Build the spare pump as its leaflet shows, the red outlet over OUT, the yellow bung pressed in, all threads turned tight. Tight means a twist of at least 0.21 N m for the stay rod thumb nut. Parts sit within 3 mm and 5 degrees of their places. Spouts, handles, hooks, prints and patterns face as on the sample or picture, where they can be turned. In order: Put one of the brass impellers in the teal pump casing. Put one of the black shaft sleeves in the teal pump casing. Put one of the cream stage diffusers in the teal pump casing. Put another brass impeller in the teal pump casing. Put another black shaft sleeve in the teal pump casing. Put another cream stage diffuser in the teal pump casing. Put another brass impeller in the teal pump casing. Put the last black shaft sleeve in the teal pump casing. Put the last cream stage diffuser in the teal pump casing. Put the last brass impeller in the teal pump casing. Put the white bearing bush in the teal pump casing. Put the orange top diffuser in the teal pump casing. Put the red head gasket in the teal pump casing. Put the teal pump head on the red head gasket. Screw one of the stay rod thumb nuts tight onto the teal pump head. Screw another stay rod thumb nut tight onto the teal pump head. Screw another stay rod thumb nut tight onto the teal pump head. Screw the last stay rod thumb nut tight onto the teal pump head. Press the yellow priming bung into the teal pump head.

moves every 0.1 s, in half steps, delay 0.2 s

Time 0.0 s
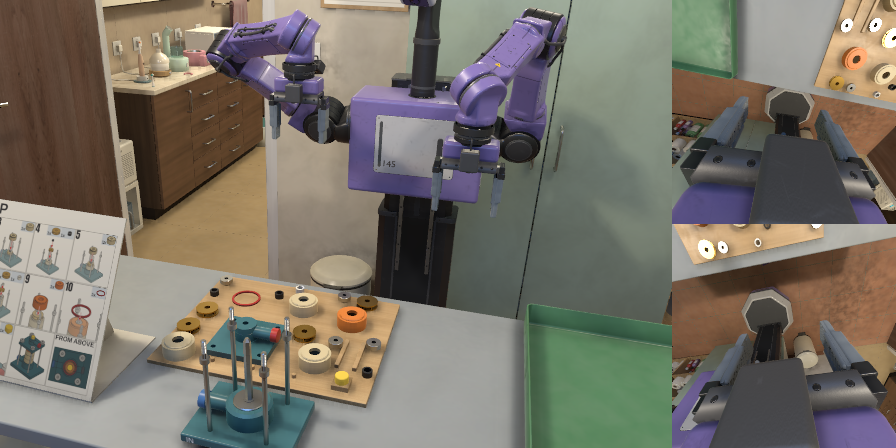C525 R482594568500600500403500524094e435559634 L562608507500600500403500524094e605537577

hold
R500494500 L500494500
R500482500e500482500 L500482500e500482500
R500464500e500464500 L500464500e500464500
R502448501e500450500 L500448500e500450500
R502438501e503444500 L502438501e500448503
R502442501e503446500 L502442501e500448503
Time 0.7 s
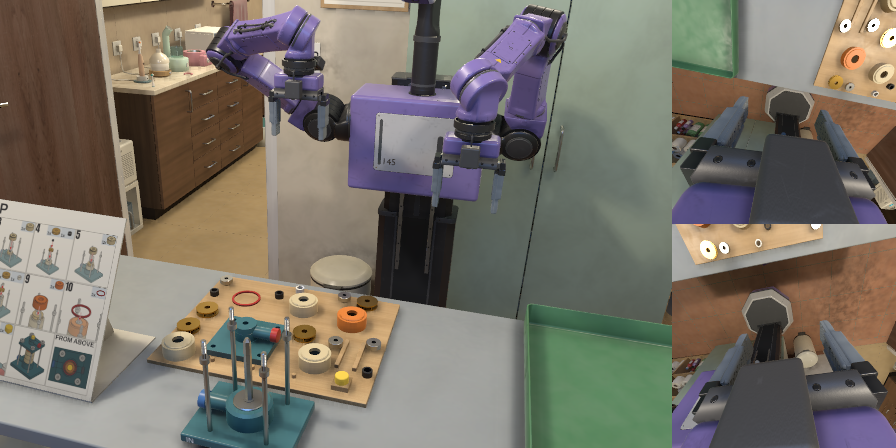C525 R482590568500600500403500524094e435554634 L562604507500600500403500524094e605532577

R500446500e502448501 L500444500e500450500
R500450500e500450500 L500450500e500450500
R498452499e500450500 L500452500e500450500
R500460500e497454500 L500460500e500450497
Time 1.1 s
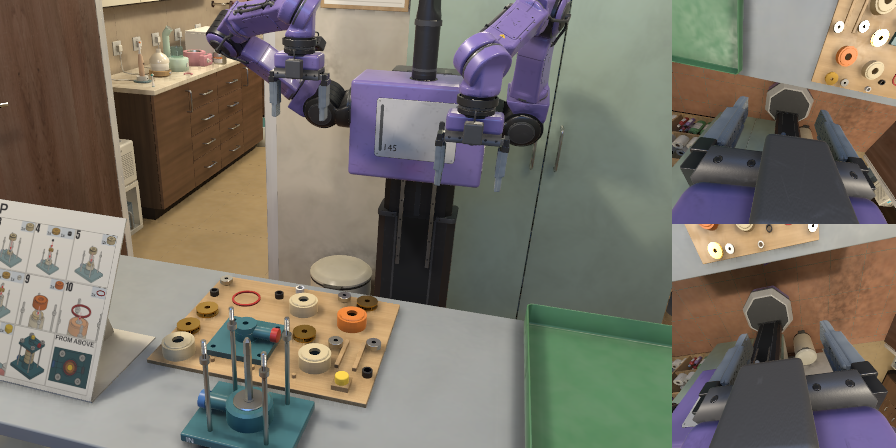C525 R482580568500600500403500524094e435545634 L562594507500600500403500524094e606523578

R500476500e496468499 L500476500e500462497
hold
R500498500
hold
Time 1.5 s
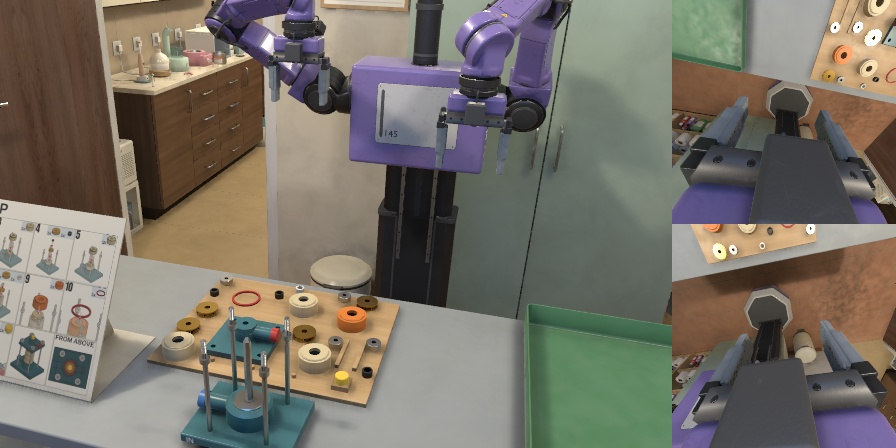C525 R482573568500600500403500524094e435538634 L562587507500600500403500524094e605516577

L500498500
hold
hold
B500500505
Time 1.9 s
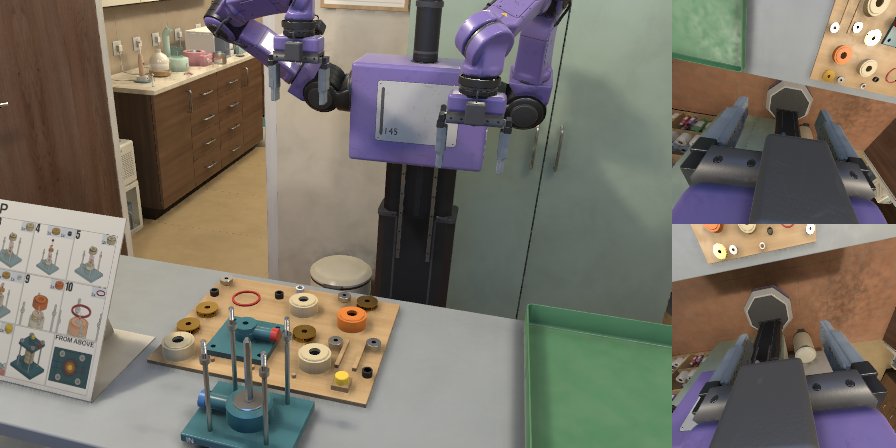C525 R482573568500600500403500524094e435539634 L562588507500600500403500524094e605516577

B500500515
B500500529
L506500499 B500500542
B500500553
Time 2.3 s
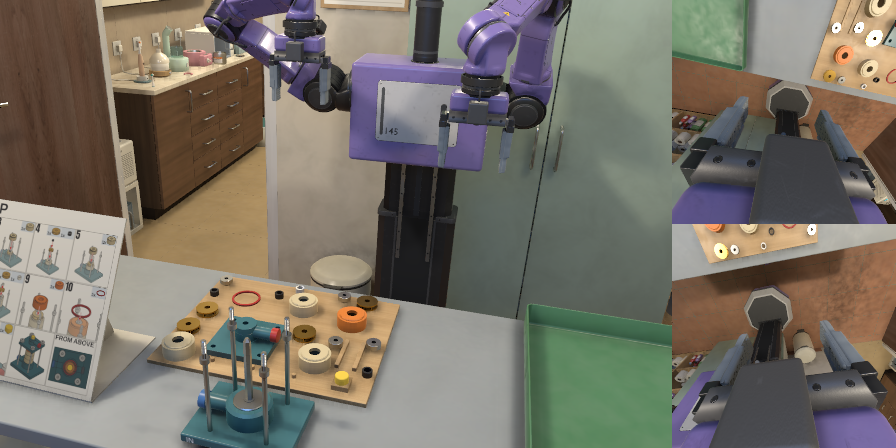C525 R484573566500600500402500521094e435539629 L565587508500600500402500521094e608516579

R506498499 B500500562
B500500569
R503500500 B500500574
B500500576
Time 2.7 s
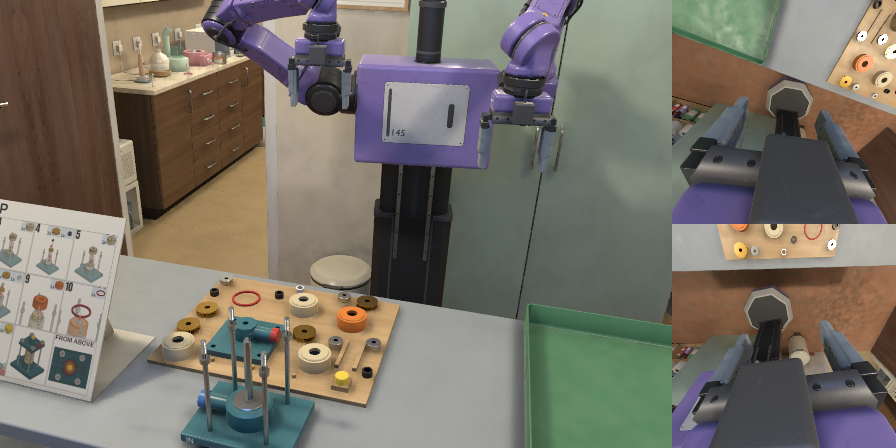C525 R498573554500600500400500504094e439538607 L588588511500600500400500505094e619516589

L502500501 B500500577
B500500575
B500500570
B500500563
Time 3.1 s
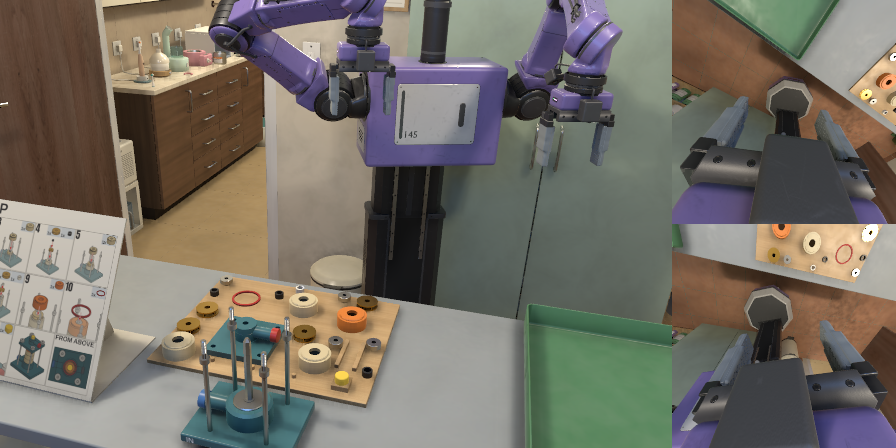C525 R520573543500600500402500482094e451538581 L617588521500600500402500482094e629516604

B500500555
L497498500 B500500545
B500500533
R497500500 B500500520
